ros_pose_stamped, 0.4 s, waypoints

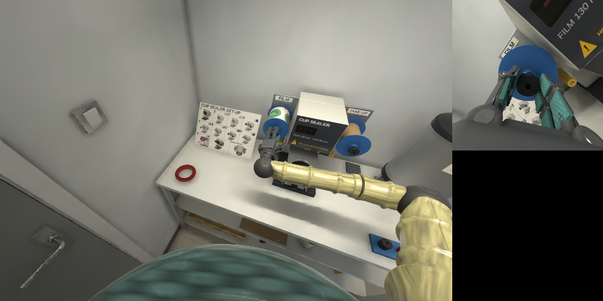R 790 -185 300, 96 -29 0, -11 -35 -93, 39. Base. Camera 131 6 840, 70 5 -72, 7 -100 0
pose: {position: {x: 0.7899, y: -0.1855, z: 0.3000}, orientation: {x: -0.520, y: 0.480, z: -0.635, w: 0.310}}
gripper: {position: 0.0393}
base: {forward: 0.0000, left: 0.0000, turn_left: 0.000}

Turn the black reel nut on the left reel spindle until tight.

pose: {position: {x: 0.7901, y: -0.1858, z: 0.2997}, orientation: {x: -0.519, y: 0.479, z: -0.638, w: 0.309}}
gripper: {position: 0.0349}
